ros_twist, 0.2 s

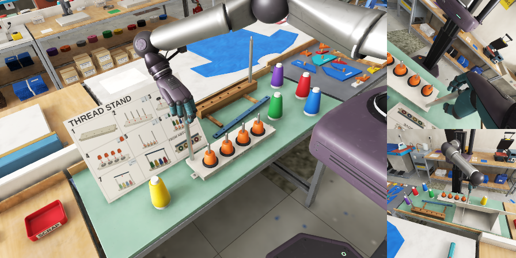R 479 310 222, 0 0 -100, -98 -21 0, 30, tips 15 24 125, 23 69 125, 7 69 126, -10 41 66, -21 39 59. Base. Camera -110 528 690, 71 -29 -64, -46 -88 -11

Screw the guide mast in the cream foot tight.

twist: {linear: {x: 0.000, y: 0.000, z: 0.000}, angular: {x: 0.00, y: 0.00, z: 0.00}}
gripper: {position: 0.021}
thumb: {thumb_x: 0.000, thumb_y: 0.030, thumb_z: 0.000}
index: {index_x: 0.000, index_y: -0.022, index_z: 0.000}
middle: {middle_x: 0.000, middle_y: -0.025, middle_z: 0.000}
ring: {ring_x: 0.000, ring_y: 0.000, ring_z: 0.000}
little: {little_x: 0.000, little_y: 0.000, little_z: 0.000}
cmd_vel: {linear: {x: 0.000, y: 0.000}, angular: {z: 0.00}}
